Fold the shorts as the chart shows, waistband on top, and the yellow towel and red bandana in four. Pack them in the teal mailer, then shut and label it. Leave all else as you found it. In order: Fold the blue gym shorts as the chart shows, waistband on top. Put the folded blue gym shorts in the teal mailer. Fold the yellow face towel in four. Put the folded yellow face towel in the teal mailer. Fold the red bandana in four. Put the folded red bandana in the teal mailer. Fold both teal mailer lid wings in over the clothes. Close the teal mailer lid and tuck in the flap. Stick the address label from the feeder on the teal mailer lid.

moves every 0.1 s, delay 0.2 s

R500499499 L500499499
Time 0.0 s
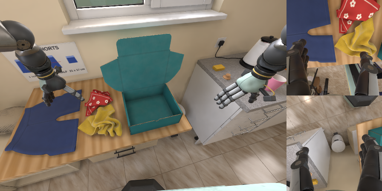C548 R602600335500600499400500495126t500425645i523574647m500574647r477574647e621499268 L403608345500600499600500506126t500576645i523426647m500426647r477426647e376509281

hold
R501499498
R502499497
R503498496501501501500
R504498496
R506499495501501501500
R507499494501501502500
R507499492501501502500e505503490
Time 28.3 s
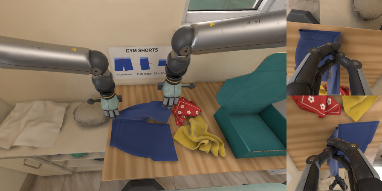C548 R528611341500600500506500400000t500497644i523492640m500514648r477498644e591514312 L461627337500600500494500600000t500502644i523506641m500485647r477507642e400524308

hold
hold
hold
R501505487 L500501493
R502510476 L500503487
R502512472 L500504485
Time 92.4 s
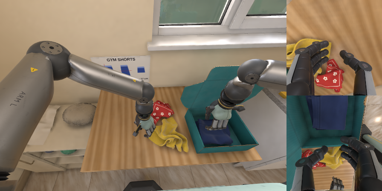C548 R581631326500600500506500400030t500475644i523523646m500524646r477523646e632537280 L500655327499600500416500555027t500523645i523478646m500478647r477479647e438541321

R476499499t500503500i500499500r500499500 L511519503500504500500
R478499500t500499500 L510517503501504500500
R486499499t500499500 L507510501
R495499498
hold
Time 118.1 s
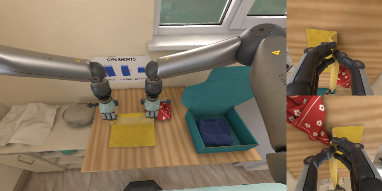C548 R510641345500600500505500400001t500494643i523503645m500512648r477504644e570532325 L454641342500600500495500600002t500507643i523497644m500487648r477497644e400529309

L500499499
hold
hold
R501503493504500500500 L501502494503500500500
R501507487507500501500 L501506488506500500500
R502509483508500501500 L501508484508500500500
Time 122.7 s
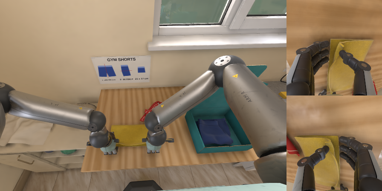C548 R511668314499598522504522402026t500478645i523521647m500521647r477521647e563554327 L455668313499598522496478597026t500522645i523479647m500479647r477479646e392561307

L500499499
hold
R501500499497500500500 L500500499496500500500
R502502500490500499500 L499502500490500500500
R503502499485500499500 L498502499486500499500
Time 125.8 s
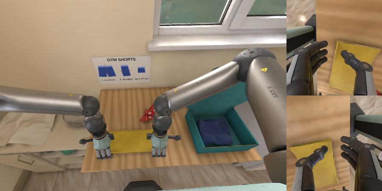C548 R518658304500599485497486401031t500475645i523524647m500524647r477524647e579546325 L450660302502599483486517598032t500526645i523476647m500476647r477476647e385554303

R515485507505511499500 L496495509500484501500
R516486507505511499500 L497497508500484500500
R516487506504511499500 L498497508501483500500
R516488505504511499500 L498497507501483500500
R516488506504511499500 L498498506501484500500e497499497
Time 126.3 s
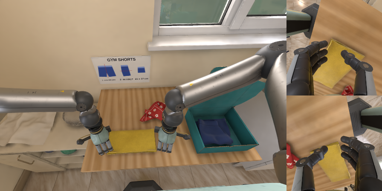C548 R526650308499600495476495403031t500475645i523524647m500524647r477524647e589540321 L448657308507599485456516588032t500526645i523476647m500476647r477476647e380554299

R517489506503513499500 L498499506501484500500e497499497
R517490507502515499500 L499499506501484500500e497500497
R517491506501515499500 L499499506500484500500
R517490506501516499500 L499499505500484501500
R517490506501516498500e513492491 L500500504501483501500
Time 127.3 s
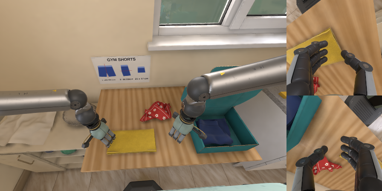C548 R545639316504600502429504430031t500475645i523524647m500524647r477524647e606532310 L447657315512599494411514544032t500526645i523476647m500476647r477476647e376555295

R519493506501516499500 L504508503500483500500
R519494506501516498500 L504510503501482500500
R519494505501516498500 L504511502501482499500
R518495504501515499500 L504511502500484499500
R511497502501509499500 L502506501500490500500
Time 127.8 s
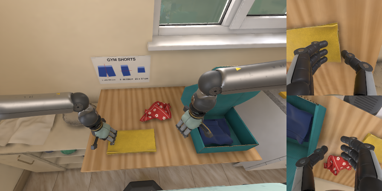C548 R555635319507600503411507455031t500475645i523524647m500524647r477524647e614532303 L449662318513599498402513512032t500526645i523476647m500476647r477476647e377560295

hold
hold
R499499499500500500500
hold
hold
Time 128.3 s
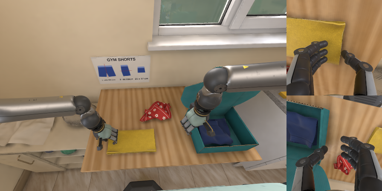C548 R560634321508600503405509469031t500475645i523524647m500524647r477524647e617532300 L450665318514599501401514496032t500526645i523476647m500476647r477476647e377563295

L500504499500500501500
L500508499500500502500e506501506
L499509500500500502500
L499508501500500502500
R500500499 L500507499
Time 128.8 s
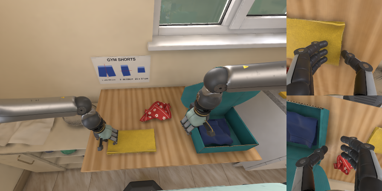C548 R560634321508600503405509469031t500475645i523524647m500524647r477524647e617532300 L450667318513599500401513496032t500526645i523476647m500476647r477476647e378563296

L500506498
L499507498
L499506499t500498500i500502500m500502500r500501500
L500505499t500497499
L501505499500500499500t500492498i500504499m500505499r500504499
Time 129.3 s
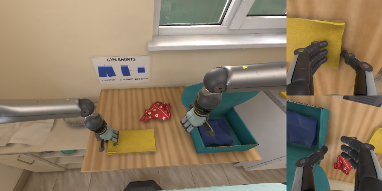C548 R560634321508600503405509469031t500475645i523524647m500524647r477524647e617532300 L450671319511599500401511496032t500525645i523476647m500476647r477476646e380565297

L501505499500500498500t500487496i500506498m500507498r500506498
L500504498500500498500t500487496i500506498r500506498
L499503498500500498500i500506499m500506499r500505499
Lt500494499r500505500
L498503498500500499500i500504500m500505499
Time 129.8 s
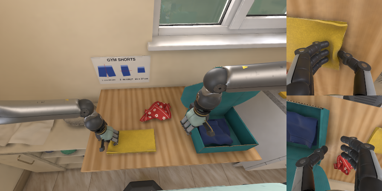C548 R560634321508600502405509469031t500475645i523524647m500524647r477524647e617532300 L450672319513599501401513496018t500516642i523480645m500480645r477480645e379565297

L499503498500500499500t500497500i500504500m500505500r500504500
L498502498500500499500t500497499i500505499m500505499r500505499
L498503498500500499500t500496499m500506499
L499503498500500499500i500504500r500504500
L499502499500500499500
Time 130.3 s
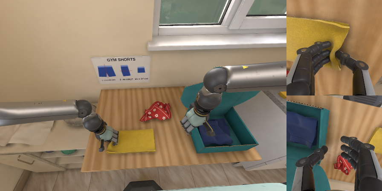C548 R560634321508600503405509469031t500475645i523524647m500524647r477524647e617532300 L451672319516599501401516496010t500511641i523484645m500483645r477484645e377566295

L499503499500500499500t500496499i500504500m500505499r500503500
L499503498500500499500m500506499r500504499
L498502498500500498500
Li500504499
Lt500495499m500506499
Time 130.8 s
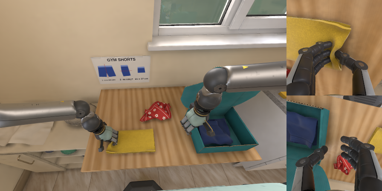C548 R560634321508600503405509469031t500475645i523524647m500524647r477524647e617532301 L451672319519598501402519496008t500510641i523486645m500484645r477486645e376566294

Lr500503500
Lt500495498
Lt500495498m500507499r500504500
Lt500494498i500504499m500507498r500504499
hold
Lm500507498
Li500504499
L499502499
L499497498
L500492498t500495498i500503500
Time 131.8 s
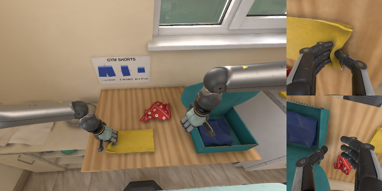C548 R560634321508600503405509469031t500475645i523524647m500524647r477524647e617532300 L451672319521598501402521496007t500509642i523488645m500485646r477488645e375566292

L503487499
L505484499
L507482499500500502500r500501500
L510481499500500504500
L514480499500500505500e520487521
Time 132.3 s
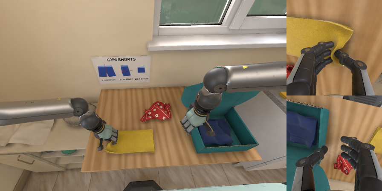C548 R560634321508600502405509469031t500475645i523524647m500524647r477524647e617532300 L452666319520598501402520496006t500509643i523490645m500485646r477490644e375564293

L517479500500500506500
L519481500499501506500
L521483500499500506500
L523486500500500506500
L525488500500500506500e536486524
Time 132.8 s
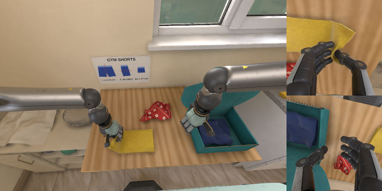C548 R560634321508600502405509469031t500475645i523524647m500524647r477524647e617532300 L461655319510599500401510496006t500509643i523490645m500486646r477491645e385558303

L527490500499500506500e544480525
Re498497501 L528491500499500506500e546478522
L529493500500500506500e549481518
L529495500500500506500e550481515
L528500500500500506500e552486511
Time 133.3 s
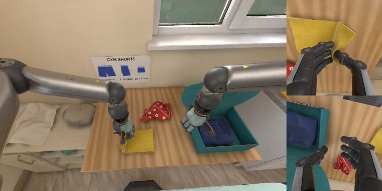C548 R560634321508600503405509469031t500475645i523524647m500524647r477524647e617531300 L475649319499600500400499496006t500509643i523491645m500486646r477491645e407549315

L528503501500500506500e550493508
L528508500499500506500e552494505
L528510501500500506500e555496501
L523513501500500507500
L520512499500500507500t500495498r500501500
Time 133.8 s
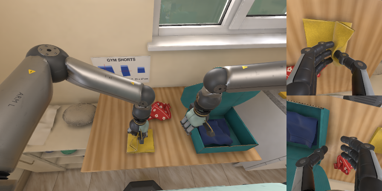C548 R560635321508600503405509469031t500475645i523524647m500524647r477524647e616531300 L491652320486599499401486496005t500509643i523491645m500486646r477491645e435543321

L517511499500500505500m500506498
L514512499500500504500i500502499
L512512499500500504500
L511512500501501504500m500507499
L510512499501501504500i500501500
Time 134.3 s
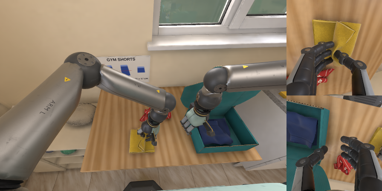C548 R560634321508600503405509469031t500475645i523524647m500524647r477524647e616531300 L501659320475597499403475496005t500509643i523491645m500486646r477491645e456547319

L508513499500500505500
L506514499500500505500t500494498i500501500r500501500
L504512499500500504500
L501507499i500502500
L499502499r500501500
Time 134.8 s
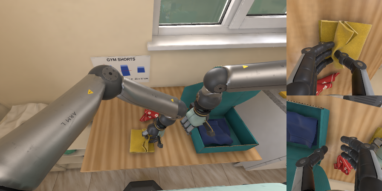C548 R560634321508600502405509469031t500475645i523524647m500524647r477524647e616531300 L506666321467594499406467496004t500509643i523492645m500487647r477492645e470554315

Lm500508497
Lr500501500
Lt500494497
hold
L498500499
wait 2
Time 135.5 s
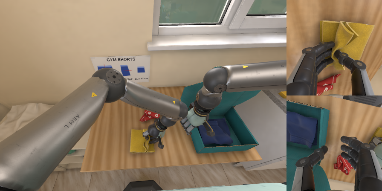C548 R560634321508600502405509469031t500475645i523524647m500524647r477524647e616531300 L506667321466594499406466496004t500508643i523492645m500487647r477493645e472556314

hold
L500500499500500499500t500495498m500507497
L501500499500500497500t500496499m500506498r500499500
L502499499500500496500t500498499i500499500m500505498
L502499499500500496500t500503501i500497501m500502499r500496501
L502499499501500496500t500509502i500492502m500498500r500492502
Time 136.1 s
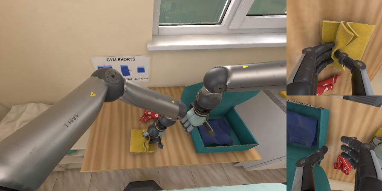C548 R559634321508600502405508469031t500475645i523524647m500524647r477524647e616531300 L506667321468595499405468496004t500508643i523492645m500487647r477493645e471555315

L503499499501500496500t500506502i500496501m500500499r500495502
L503499499500500496500t500509501i500494500m500497499r500494501
L502498500500500496500t500505501i500498500m500499500r500498500
L502498500500500496500t500508500i500495500m500496500r500496500
L502499499500500496500t500503500i500498500m500498500r500498500
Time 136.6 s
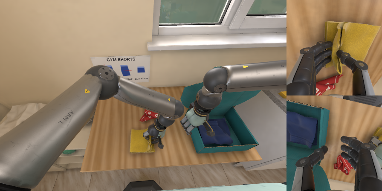C548 R560634321508600502405508469031t500475645i523524647m500524647r477524647e616531300 L508667321475597499403475496012t500515645i523487647m500486646r477486647e467555316

L502499499501500496500t500504500i500495500m500495500r500495500
L502499499501500495500t500505500i500493500m500493500r500493500
L504499499500500491500e482498505
L506500499500500487500e473497506
L507499500501500485500t500502500r500498500
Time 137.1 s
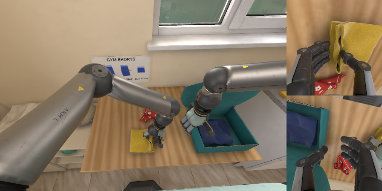C548 R560634321508600502405508469031t500475645i523524647m500524647r477524647e616531300 L510667321483598500402483496024t500522645i523481646m500480647r477480647e462554318

L508498500501500486500i500499500
L509497500501500487500
L510497499501500488500
L508498499500500491500
L507499499500500494500
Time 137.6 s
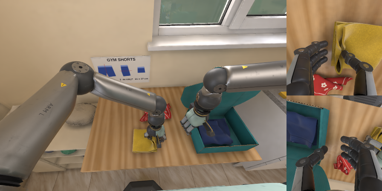C548 R560634321508600502405509469031t500475645i523524647m500524647r477524647e616531300 L516667321507600501400507496032t500526645i523476647m500476647r477476647e448555321

hold
hold
L500499499500500499500
hold
L499500499t500499499
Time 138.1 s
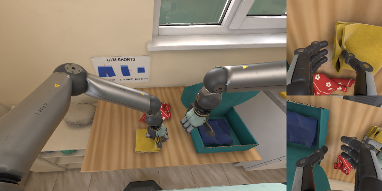C548 R560634321508600502405508469031t500475645i523524647m500524647r477524647e616531300 L519666321517599501401517496032t500526645i523476647m500476647r477476647e443556321

hold
L500501499
L502503499
L504505500
L505505500
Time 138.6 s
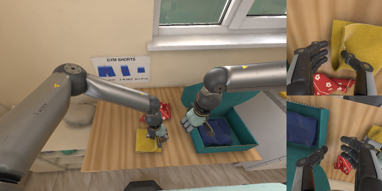C548 R560634321508600502405509469031t500475645i523524647m500524647r477524647e616531300 L519667321517598501402517496032t500526644i523476647m500476647r477476647e443556321

L505504499
L504504499t500500501
hold
hold
L501498499t500501501
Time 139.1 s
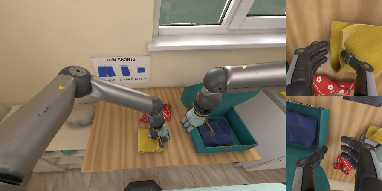C548 R560634321508600503405509469031t500475645i523524647m500524647r477524647e616531300 L522669322517599501402517496031t500525644i523476647m500476647r477476647e446558321

L501491498
L500490498t500501501
Lt500500501
hold
hold
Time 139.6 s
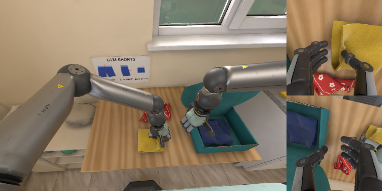C548 R560634321508600502405508469031t500475645i523524647m500524647r477524647e616531300 L522666321517599501402517496032t500526645i523476647m500476647r477476647e445557321

L498497499t500499500
L496485499
L493473500t500500499e493480502
L489471500
L484474499
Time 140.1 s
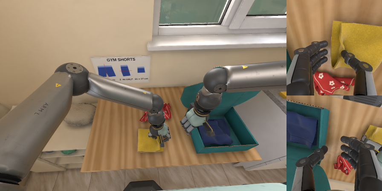C548 R560634321508600502405508469031t500475645i523524647m500524647r477524647e616531300 L521663321517598501402517496032t500526646i523476647m500476647r477476647e444555321

L479479499500503501500
L475483500500505502500
L467486500500506503500
L459487500500507503500e469483496
L453488499500507502500e463481493
